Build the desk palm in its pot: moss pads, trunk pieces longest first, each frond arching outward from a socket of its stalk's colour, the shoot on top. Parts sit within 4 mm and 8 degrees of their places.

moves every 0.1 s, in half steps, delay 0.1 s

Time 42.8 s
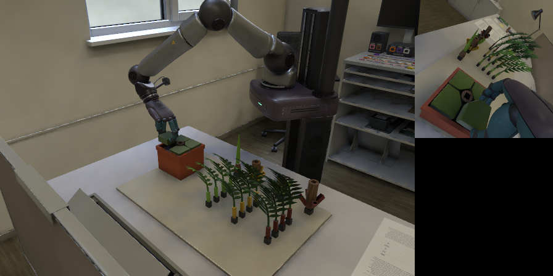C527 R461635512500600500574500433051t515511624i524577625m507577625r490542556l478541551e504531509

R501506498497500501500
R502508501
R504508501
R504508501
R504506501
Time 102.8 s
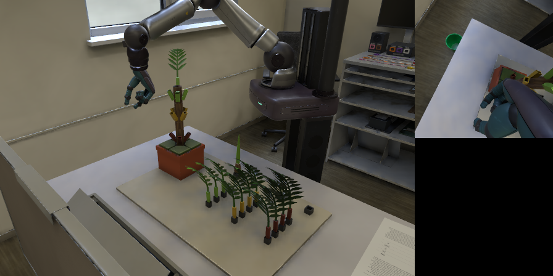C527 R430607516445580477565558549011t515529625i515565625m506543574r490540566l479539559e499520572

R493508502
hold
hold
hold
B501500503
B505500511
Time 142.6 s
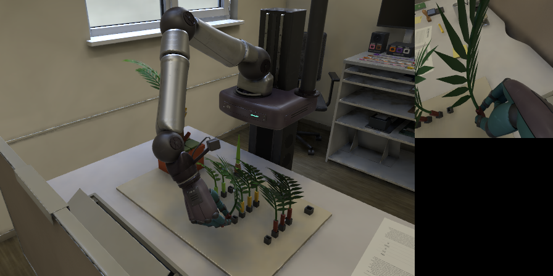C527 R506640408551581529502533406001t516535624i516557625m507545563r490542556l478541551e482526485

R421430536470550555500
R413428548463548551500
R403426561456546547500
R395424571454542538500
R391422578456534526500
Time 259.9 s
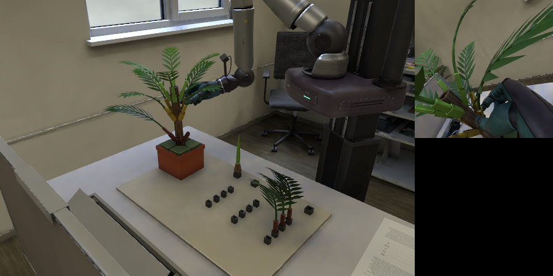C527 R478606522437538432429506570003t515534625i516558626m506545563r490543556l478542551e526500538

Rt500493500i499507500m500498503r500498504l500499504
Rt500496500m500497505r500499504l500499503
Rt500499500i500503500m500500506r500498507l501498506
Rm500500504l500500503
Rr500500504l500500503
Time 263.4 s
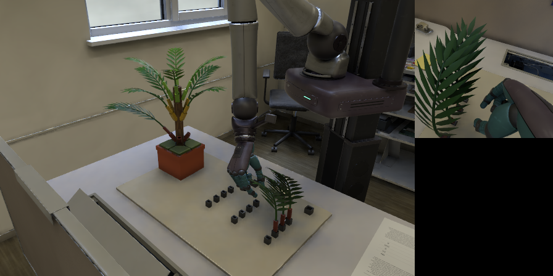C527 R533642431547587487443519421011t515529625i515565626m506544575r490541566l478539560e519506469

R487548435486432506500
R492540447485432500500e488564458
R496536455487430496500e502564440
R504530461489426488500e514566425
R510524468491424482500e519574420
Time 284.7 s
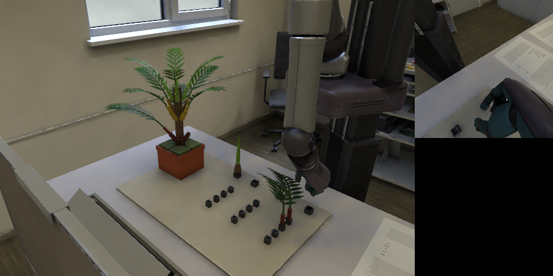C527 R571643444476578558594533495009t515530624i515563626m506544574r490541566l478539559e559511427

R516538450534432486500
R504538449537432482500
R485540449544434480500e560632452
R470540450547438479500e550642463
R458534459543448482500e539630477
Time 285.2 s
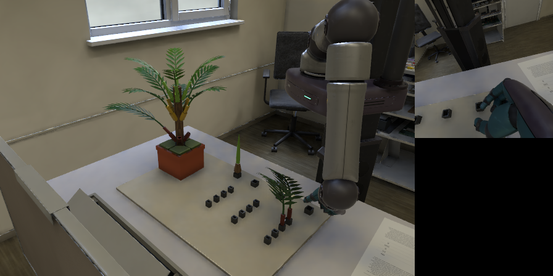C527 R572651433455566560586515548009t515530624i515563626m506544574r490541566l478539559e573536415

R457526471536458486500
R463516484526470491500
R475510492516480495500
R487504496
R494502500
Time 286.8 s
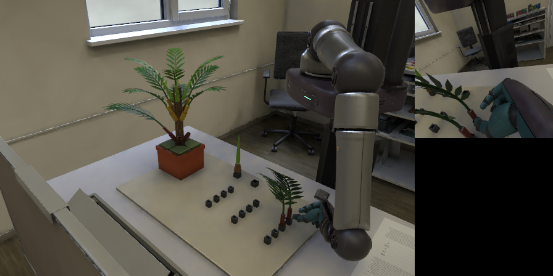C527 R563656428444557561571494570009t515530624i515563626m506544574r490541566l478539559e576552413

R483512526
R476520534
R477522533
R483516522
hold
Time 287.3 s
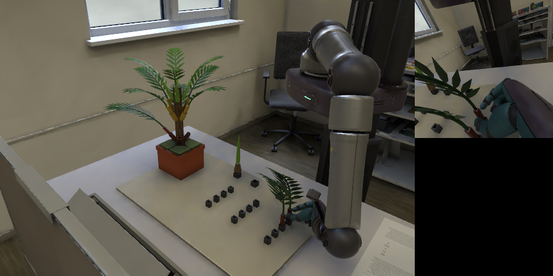C527 R559659433444557560570494571009t515530624i515563626m506544574r490541566l478539559e574553414

hold
Rt500504500i501494500
hold
Rt500504500i501494500
Rt500504500i500494500
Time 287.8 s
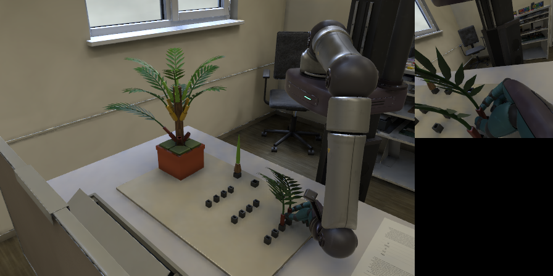C527 R559660434444557560570494571002t515533624i516558626m506544574r490541566l478539559e574554414

Rt500504500i500494500
Rt500504500i500499499
Rt500501499i501494498
Rt501506498i502490497m500500498r500500499l501500499
Rt501510496i502485495m500500497r500500497l501500497
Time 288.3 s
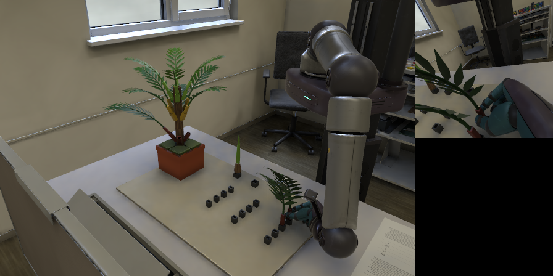C527 R559660434444557560570494571000t515536624i516556626m506544574r490541566l478539559e574554414

Rt501512496i502484494m500500497
Rm500500497r500500497
Rm500500497r500500497l501500498
R499498502497498501500i502486495m500500497l501501498
Rm500500497r500500497l500500498
Rm500500497r500500497l500500498
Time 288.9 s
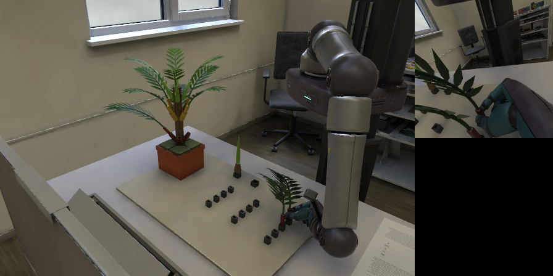C527 R559660434443557559570495571000t515536624i516555626m506544568r490540561l479540555e574553414

R500500500500500500500
Rm500500497r500501497l500501498
hold
hold
R499484502m500501498r500501498l500501499
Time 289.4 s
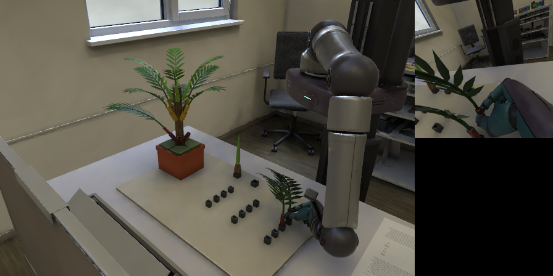C527 R559660434443557560570495571000t515536624i516555626m506544565r490541558l479540552e574553414

R500468500
R500454500
R499452502r499502499l500501499
R500460515501494498500
R498468527503484497500
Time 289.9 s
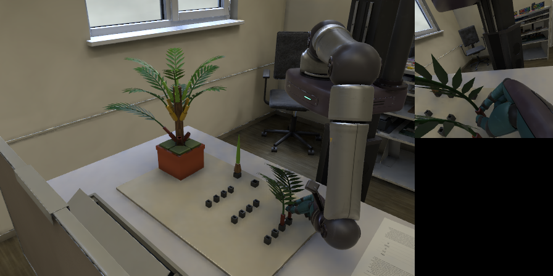C527 R558652434443557559569495572000t514536624i516555626m506545563r490543556l478542551e574545414

R493472548506472496500
R482470568506462494500e540456498
R461462584508454494500e540450500
R439454594511452493500e530448503
R413446594513458494500t503511497e508450507
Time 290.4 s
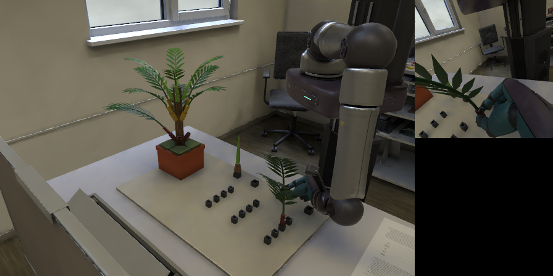C527 R552645447431557545547488587000t514536624i516555626m506545563r489543556l478542551e580536414

R394444590514464494500
R380442586514470496500
R375444582514474496500
R372446579516476497500
R370450578516478497500t502513496i502488495e470490507
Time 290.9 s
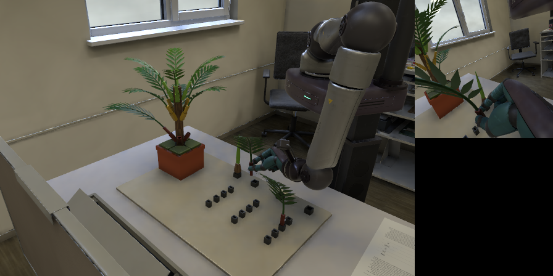C527 R527634464425556534525477594000t515535624i516554626m506545563r489543556l478542551e576528416

R367454579517478499500e469502505
R367456581517478499500e465508504
R366458583518478497500e463520503
R368460584518478497500e459530504
R368464584518478497500e457542503
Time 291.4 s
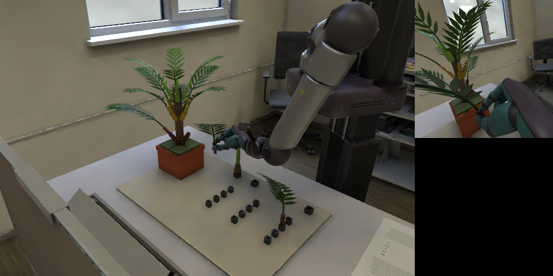C527 R499625481421554528509465593000t515536624i516554626m506545563r489543556l478542551e568530417

R373468581517480499500
R388478575516480501500
R407490567516480503500
R437502551513482504500
R463510536510486503500
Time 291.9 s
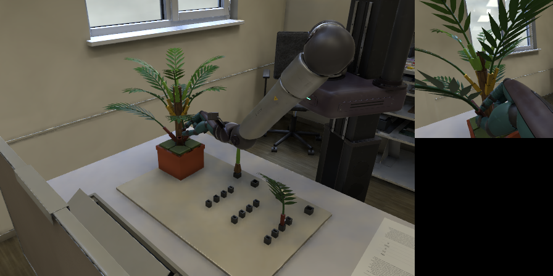C527 R476621495417551523496454589000t515536624i516554626m506545563r489543556l478542551e560543417

R483510520
R494504511503496503500
Rt504512496i502488496
hold
hold
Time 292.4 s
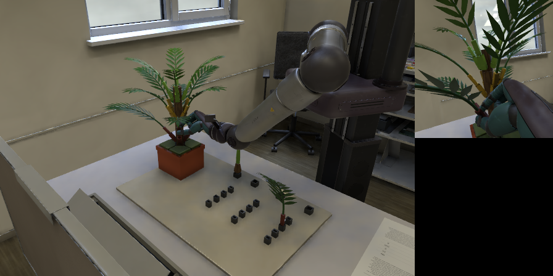C527 R474622497416549521494451587000t515536624i516555626m506545563r489543556l478542551e560549417

R499500502
R499504502502502501500
R499508504503504503500
R501510504505506504500
R500510506504506506500
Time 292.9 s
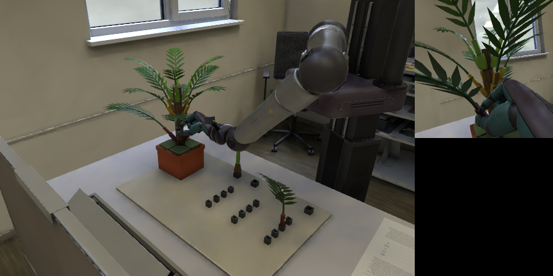C527 R474623498415548524496450586000t516536624i516555626m506545563r489543556l478542551e559550418

R500510506
R501510509501504503500
R501510509
R501510511
R501510511
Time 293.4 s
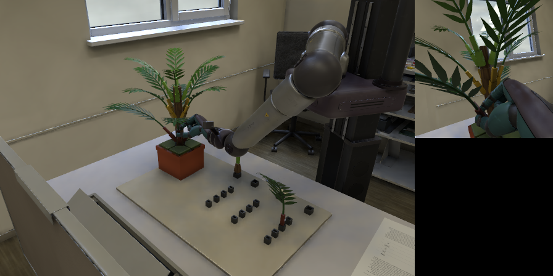C527 R474625499415546527499448586000t516536624i516555626m506545563r489543556l478542551e557553419

R501498503
Rt500512496
hold
hold
hold
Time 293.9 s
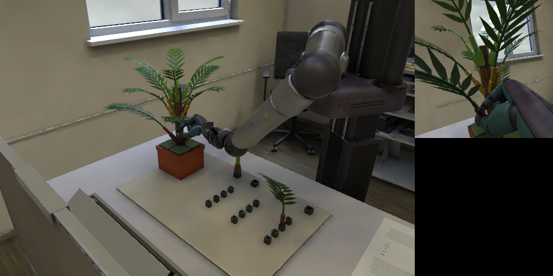C527 R474625499415546527499449586000t516536624i516555626m506545563r489543556l478542551e557553419

hold
R503496499
R503492497
hold
hold
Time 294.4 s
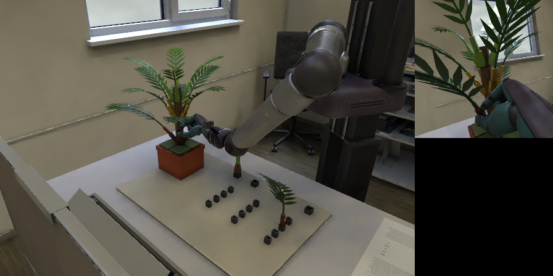C527 R474624498415546527499449586000t516536624i516555626m506545563r489543556l478542551e557552418

hold
R499498502
hold
hold
R502498501504498501500
R504498501508498501500
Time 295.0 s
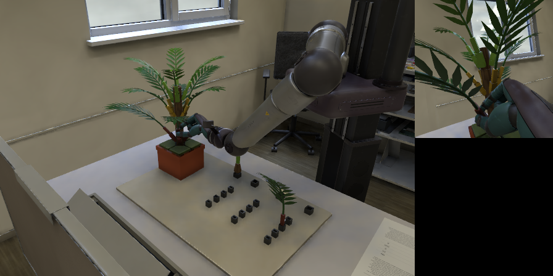C527 R474624498415546527499449586000t516536624i516555626m506545563r489543556l478542551e557552418

R504500501513498500500
R503500503515498499500
R503502503513498500500t500512496i503486495
R503502505
R502504507502498501500
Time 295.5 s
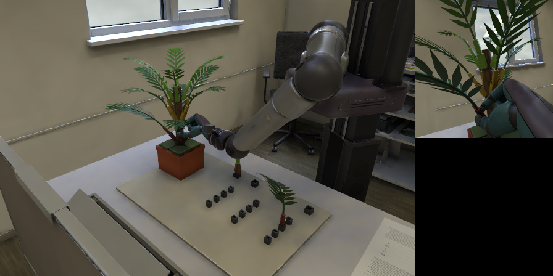C527 R474624498415544529497441581000t516536624i517555626m506545563r489543556l478542551e558555418

R501506509
R501508509
R501508509
R501508509
R501508509t504511497
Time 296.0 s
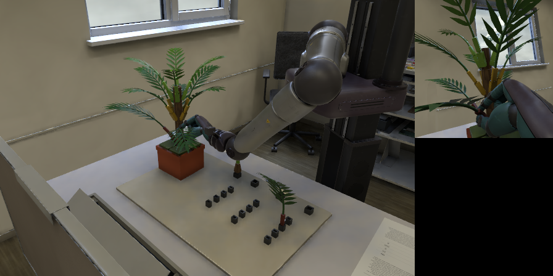C527 R474625499415544529497441580000t514536624i518555626m506545563r489543556l478542551e558557419

R501508509
R499510508
R499510510t504513496i500487495
R501510511
R501510509
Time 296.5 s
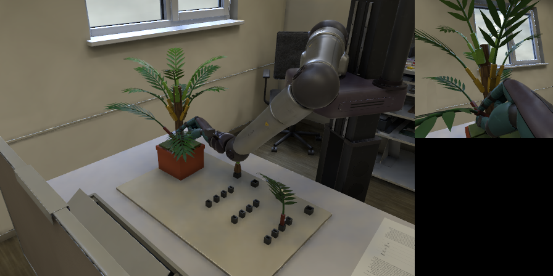C527 R474628501415543529497441580000t514536624i517554626m506545563r489543556l478542551e557560419

R501510509
R502498501
Rt505513496i502489496
hold
hold
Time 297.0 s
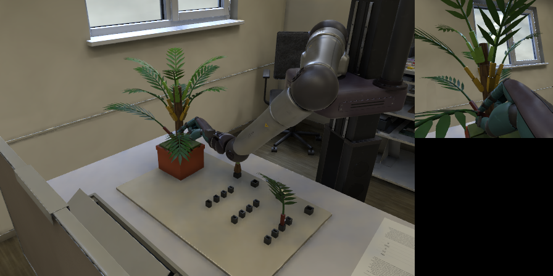C527 R474628501415543529497441580000t514535624i516554626m506545563r489543556l478542551e557560419

hold
hold
hold
hold
R502494492
R503488484
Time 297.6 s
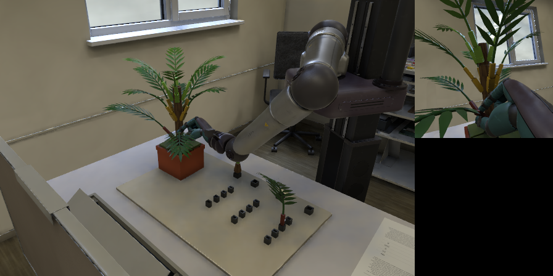C527 R474628501415544529497441580000t514535624i517554626m506545563r489543556l478542551e557559419

R502484480t506514495
R504484482
R502490488
hold
hold
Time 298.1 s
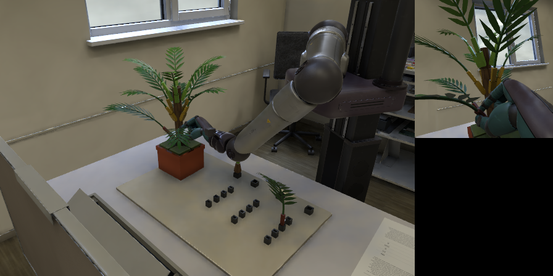C527 R474625497415544529497441580000t518536624i516555626m506545563r489543556l478542551e558555418

Rt500512496i502487495
hold
hold
hold
hold
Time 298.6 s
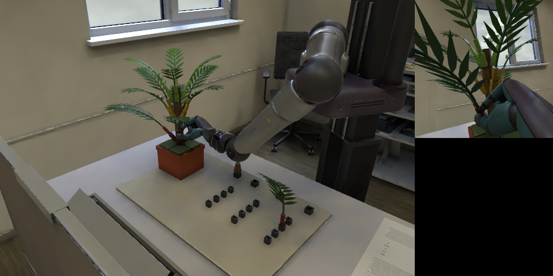C527 R474625497415544529497441581000t518537624i516555626m506545563r489543556l478542551e558555418

hold
hold
R501496504503500499500
R502494507508500496500t499511496
R502494507511500493500
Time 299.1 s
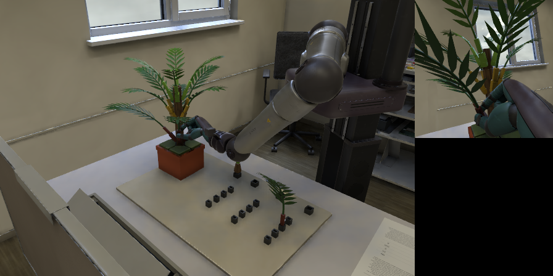C527 R474625497415544529497440580000t518537624i516555626m506545563r489543556l478542551e558555418

R501494509513500494500
R500494506513500494500
R499494508513498494500
R500498506508498494500
R501502509
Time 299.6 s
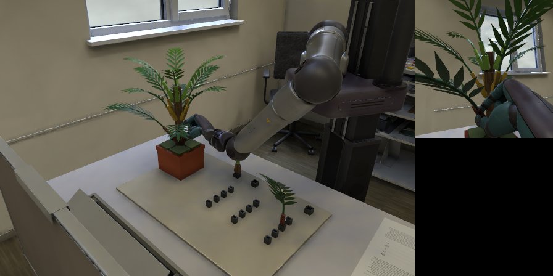C527 R474624498417545533493433574000t516536624i516555626m506545563r489543556l478542551e558556418

R502506507
R501506509
R501506509
R501498503
hold
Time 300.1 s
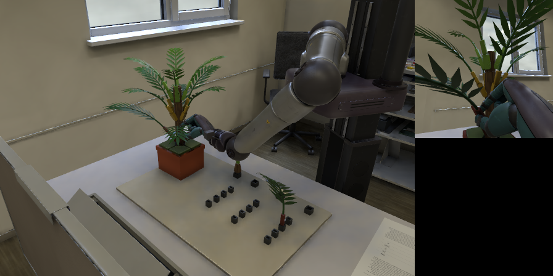C527 R474625499417545533492432573000t516536624i516555626m506545563r489543556l478542551e558557419

hold
hold
hold
hold
R501496498
R501494496
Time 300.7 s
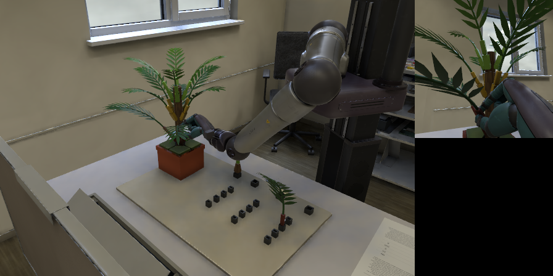C527 R474625499417546533492433573000t516536624i516555626m506545563r489543556l478542551e558557419

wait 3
R501498503
hold
hold
R501498503497502501500
R501498503493502502500
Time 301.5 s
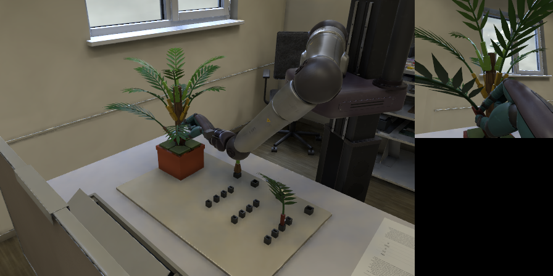C527 R474624498417546533492433573000t516536624i516555626m506545563r489543556l478542551e558556418

R499500502490504505500
R499500502487504506500
R499500502487504506500
R499498502486504506500
R501498503485504508500
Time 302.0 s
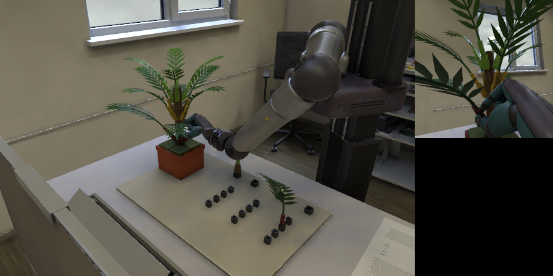C527 R474624498417545532496437578000t516536624i516555626m506545563r489543556l478542551e557554419

R501498503485504508500
R501502503490504505500
R501504504493502502500
R500506506
R501506509
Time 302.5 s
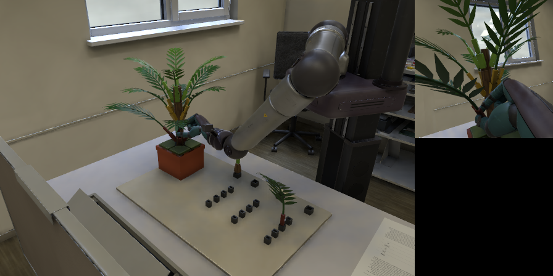C527 R474624498416545530500445583000t516536624i516555626m506545563r489543556l478542551e556552419

R501506509
R501508509
R501508509
R501508509
R501508509
